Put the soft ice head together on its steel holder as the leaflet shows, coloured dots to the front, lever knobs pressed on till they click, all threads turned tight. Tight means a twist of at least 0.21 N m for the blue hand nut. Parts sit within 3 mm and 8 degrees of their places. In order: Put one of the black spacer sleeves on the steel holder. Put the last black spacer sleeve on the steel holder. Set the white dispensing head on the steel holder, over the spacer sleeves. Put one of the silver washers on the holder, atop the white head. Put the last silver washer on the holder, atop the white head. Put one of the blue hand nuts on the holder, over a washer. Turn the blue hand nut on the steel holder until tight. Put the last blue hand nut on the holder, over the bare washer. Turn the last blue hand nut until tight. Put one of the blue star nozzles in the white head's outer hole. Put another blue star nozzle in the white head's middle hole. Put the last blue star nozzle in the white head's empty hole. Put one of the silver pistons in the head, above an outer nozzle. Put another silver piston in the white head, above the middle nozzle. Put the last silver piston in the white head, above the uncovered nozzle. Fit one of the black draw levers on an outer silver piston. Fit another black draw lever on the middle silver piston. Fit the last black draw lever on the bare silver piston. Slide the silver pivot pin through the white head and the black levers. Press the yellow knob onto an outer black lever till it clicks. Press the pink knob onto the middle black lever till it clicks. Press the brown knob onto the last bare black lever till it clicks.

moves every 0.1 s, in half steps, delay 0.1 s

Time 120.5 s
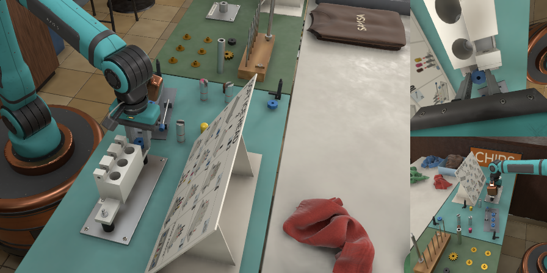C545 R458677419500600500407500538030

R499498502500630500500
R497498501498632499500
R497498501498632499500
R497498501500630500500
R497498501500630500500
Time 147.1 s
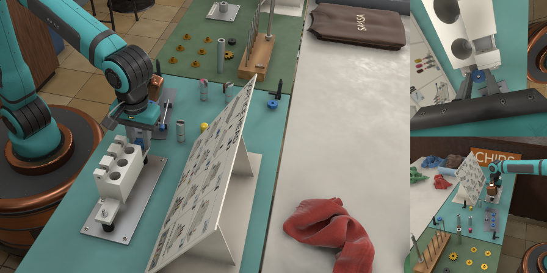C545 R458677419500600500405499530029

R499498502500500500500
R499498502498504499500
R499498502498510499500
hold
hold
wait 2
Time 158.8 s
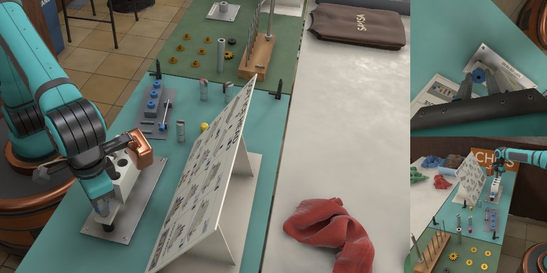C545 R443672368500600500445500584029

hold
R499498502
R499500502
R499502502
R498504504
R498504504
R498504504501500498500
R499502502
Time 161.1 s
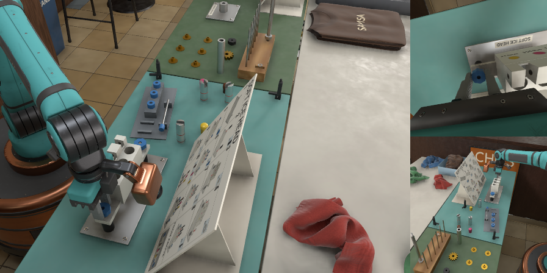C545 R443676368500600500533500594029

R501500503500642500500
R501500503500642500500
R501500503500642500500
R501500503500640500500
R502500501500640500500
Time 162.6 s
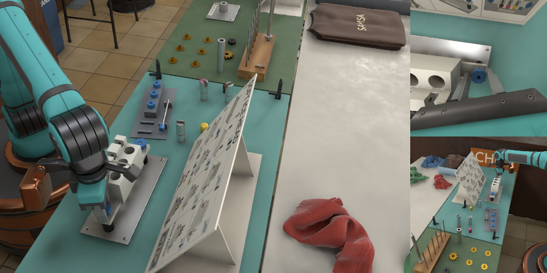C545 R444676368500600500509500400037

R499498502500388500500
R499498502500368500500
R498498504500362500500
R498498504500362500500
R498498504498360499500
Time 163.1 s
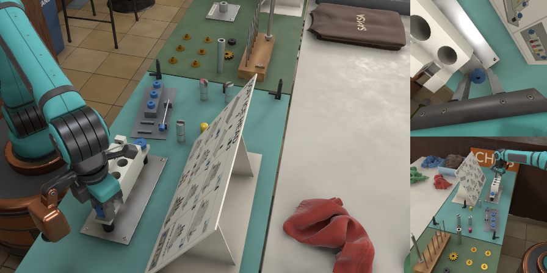C545 R444676368500600500580501441037

R499496502498360499500
R497496501501360498500
R497498501500362500500
R497498501500362500500
R498498504500360500500
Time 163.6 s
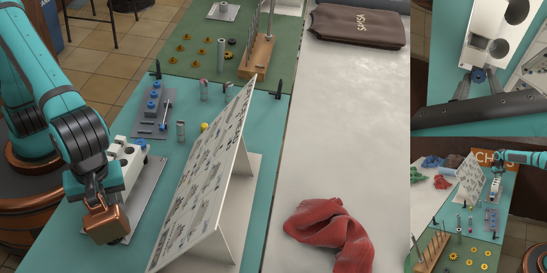C545 R443677368499600500592501538037

R498496504501360498500
R499498502501360498500
R499498502501362498500
R499498502500360500500
R499498502500364500500
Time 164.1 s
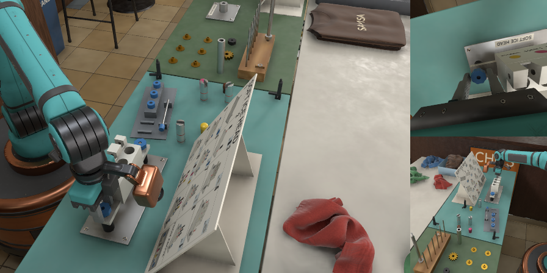C545 R443677368500600500515500599037

R499498502500382500500
R499498502500414500494
R499498502500468500500
R499498502500522500493
R497498501500576500500
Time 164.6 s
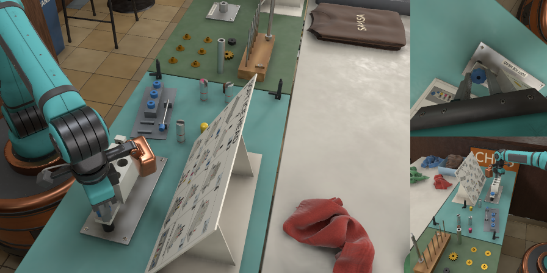C545 R443677368500600500452500588031

R497498501500612500493
R497498501500632500500
R499498502500638500500
R499498502500640500500
R499498502500640500500
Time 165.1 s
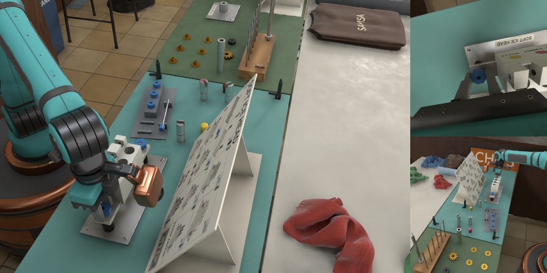C545 R443677368500600500534500594031

R499498502500640500500
R499498502500640500500
R498498504500640500500
R498498504500640500500
R498498504500638500500
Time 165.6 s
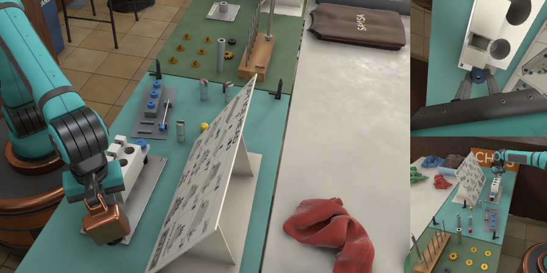C545 R443677368500600500598500519031

R499498502500638500500
R499498502500640500500
R499498502500640500500
R499498502500640500500
R499498502500636500500
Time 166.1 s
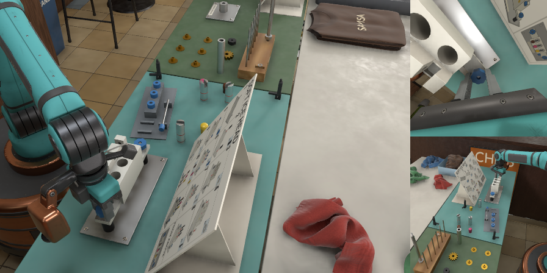C545 R443677368500600500567500426031

R499498502500616500500
R499498502500588500509
R499498502500532500500
R499496502500478500510
R499496502500424500506
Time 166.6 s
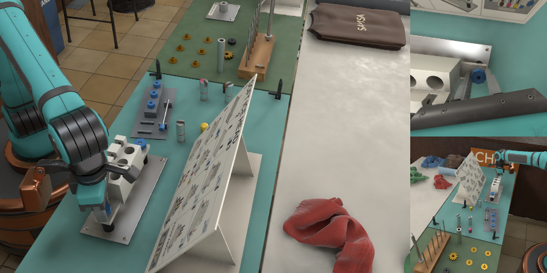C545 R443677368500600500509500400040

R499496502500388500500
R498496504500370500500
R498498504500362500500
R498496504498360499500
R499496502498360499500
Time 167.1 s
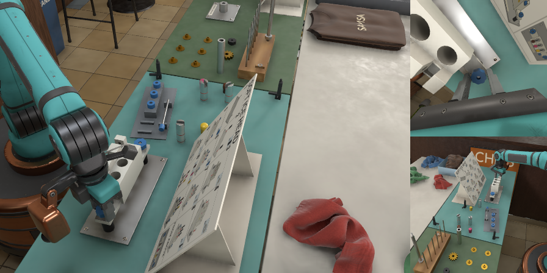C545 R443677368500600501580501440037

R499496502498360499500
R499496502500362500500
R499498502500362500500
R499496502500360500500
R499496502501360498500
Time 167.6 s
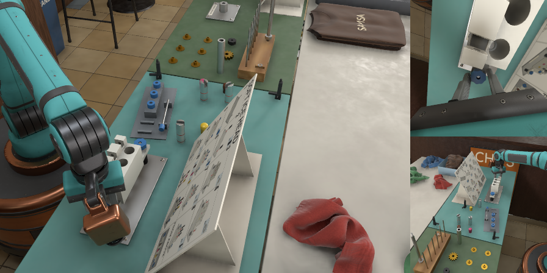C545 R443677368499600500592501538037

R498496504501360498500
R497496501501362498500
R497498501500362500500
R499498502500360500500
R499498502500364500500
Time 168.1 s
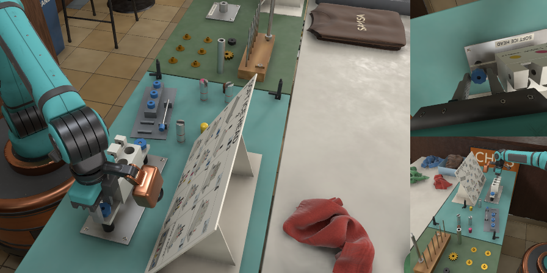C545 R443677368500600500515500599037

R499496502500382500500
R499496502500408500500
R499496502500444500500
hold
hold
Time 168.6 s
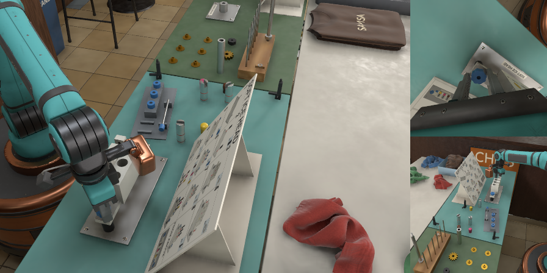C545 R443677368500600500446500584037

hold
hold
R498498504500524500494
R498498504500550500487
R498496504500586500500
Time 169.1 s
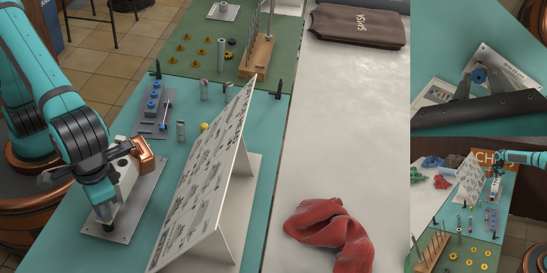C545 R443677368500600500451500587029

R499496502500614500500
R499496502500632500500
R499496502500638500500
R499496502500640500500
R499496502498640499500
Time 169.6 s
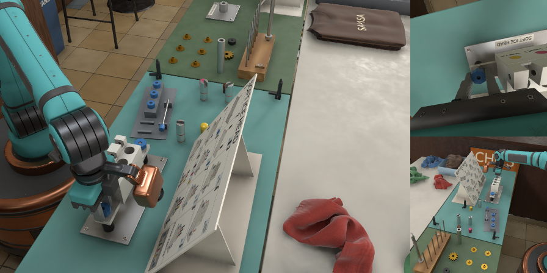C545 R443677368500600500534500594029

R499496502498640499500
R499496502498638499500
R499496502500638500500
R499496502500640500500
R499496502499640502500
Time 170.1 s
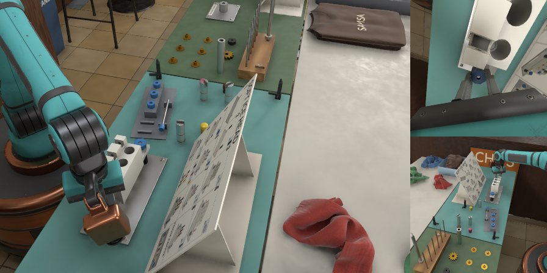C545 R443677368500600500598500520029

R499496502499640502500
R499496502499640502500
R499496502499640502500
R499496502500640500500
R499496502500636500500
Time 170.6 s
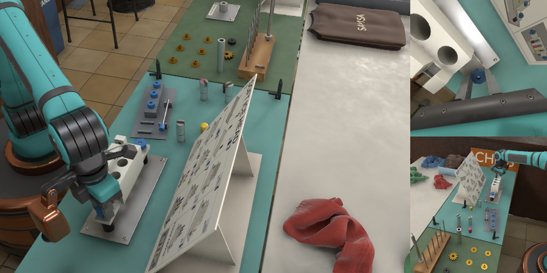C545 R443677368500600500567500426029

R499496502500616500500
R499496502500586500510
R499496502500532500500
R499496502500478500507
R499498502500424500500
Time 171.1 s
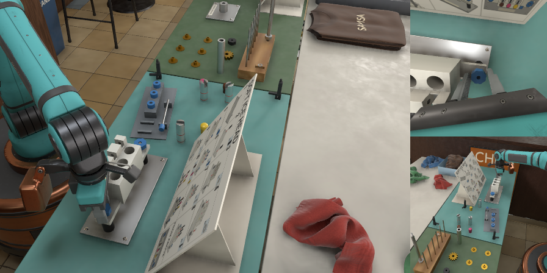C545 R443677368500600500509500400039

R499498502500388500500
R497498503500368500500
R497496503500362500500
R498496504500362500500
R499496502498360499500
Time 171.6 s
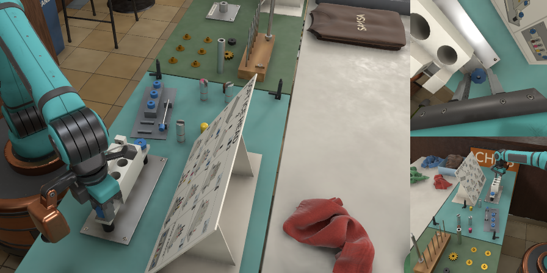C545 R443677368500600501580500440037

R499498502498360499500
R499496502498360499500
R499496502500362500500
R499496502500362500500
R499498502500360500500
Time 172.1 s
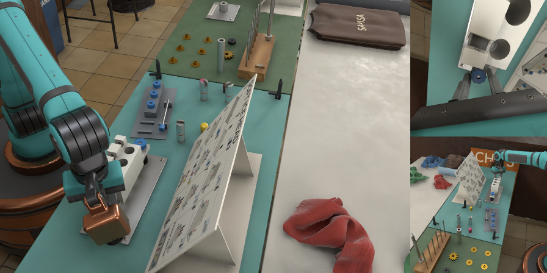C545 R443677368500600500592500538037

R498496504501360498500
R498496504501360498500
R497496501501360498500
R499498502500360500500
R499498502500364500500
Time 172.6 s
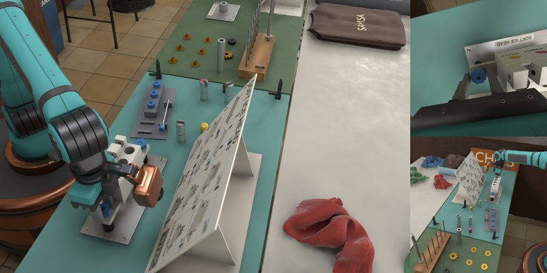C545 R443677368500600500514500599037

R499496502500384500500
R499496502500414500495
R499496502500468500500
R499498502500522500487
R499498502500576500500
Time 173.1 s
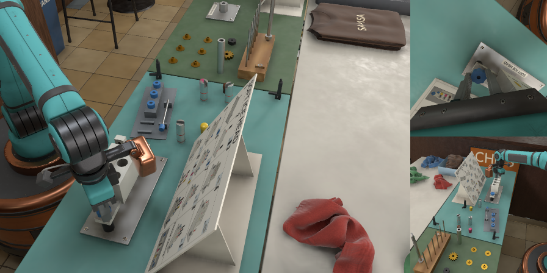C545 R443677368500600500452500588031

R499498502500612500500
R499498502500632500500
R499498502500638500500
R499498502500640500500
R499498502500640500500
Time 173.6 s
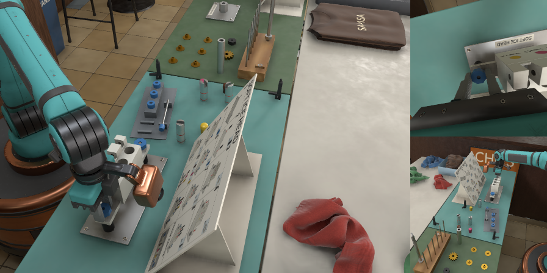C545 R443677368500600500534500594031

R499498502500640500500
R499498502500640500500
R499498502500640500500
R499498502500638500500
R499498502500638500500
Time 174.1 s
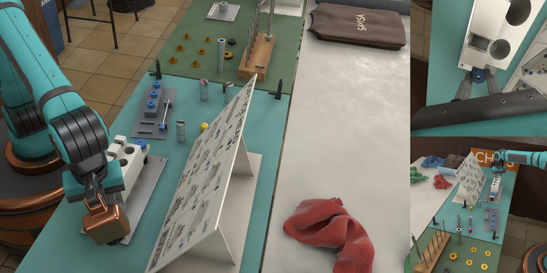C545 R443677368500600500598500519031

R499498502500640500500
R499498502499640502500
R499498502499640502500
R499498502499640502500
R499498502499636502500
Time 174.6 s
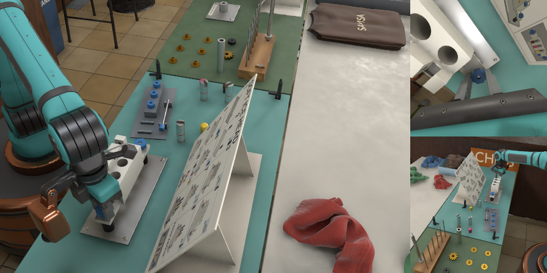C545 R443677368500600500567500426031

R499498502500616500500
R499498502500588500509
R499498502500532500500
R499498502500478500510
R499498502500424500506
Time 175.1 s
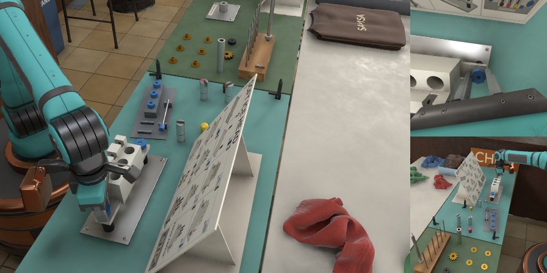C545 R443677368500600500509500400040

R498496504500388500500
R498496504500368500500
R498496504500362500500
R499496502500362500500
R497496501498360499500
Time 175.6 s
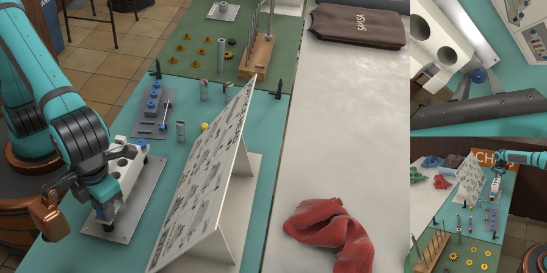C545 R443677368500600501580501441037

R497496501498360499500
R499496502499360497500
R499496502500362500500
R499498502500362500500
R499496502500360500500
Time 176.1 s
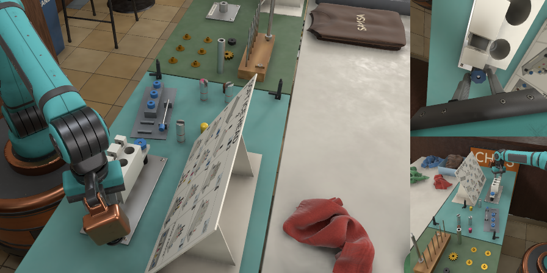C545 R443677368500600500592500538037

R498496504501360498500
R499496502501360498500
R499496502500362500500
R499498502500362500500
R499498502500364500500
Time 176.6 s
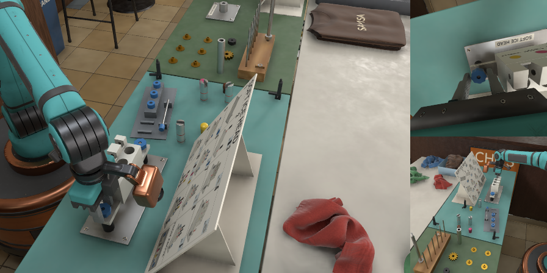C545 R443677368500600500515500599037

R499498502500382500500
R499496502500408500500
R498496504500444500500
hold
hold
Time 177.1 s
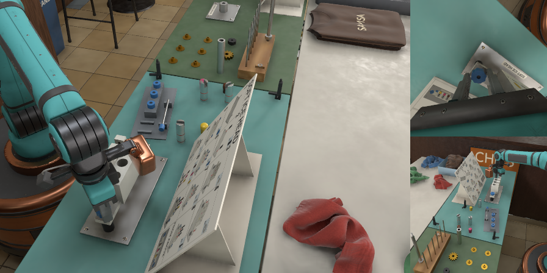C545 R443677368500600500446500584037

hold
hold
R499498502500524500494
R499498502500550500487
R499496502500586500500
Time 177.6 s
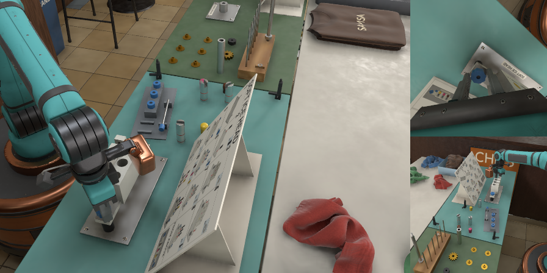C545 R443677368500600500451500587029

R499496502500614500500
R499496502500632500500
R499496502500638500500
R499496502500640500500
R499496502500640500500
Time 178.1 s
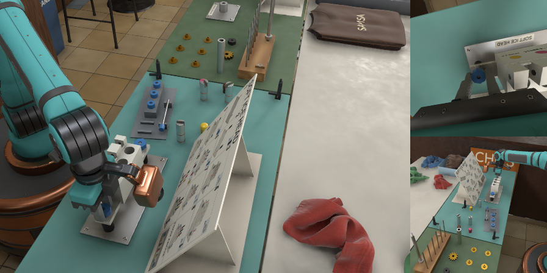C545 R443677368500600500534500594029

R499496502500640500500
R499498502500640500500
R499498502500638500500
R499498502500638500500
R499496502500640500500
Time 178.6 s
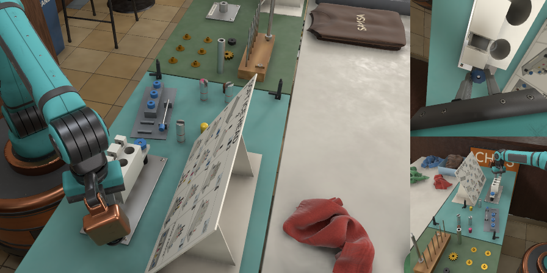C545 R443677368500600500598500519029

R499496502500640500500
R499496502500640500500
R499496502500640500500
R499496502500640500500
R499496502500636500500
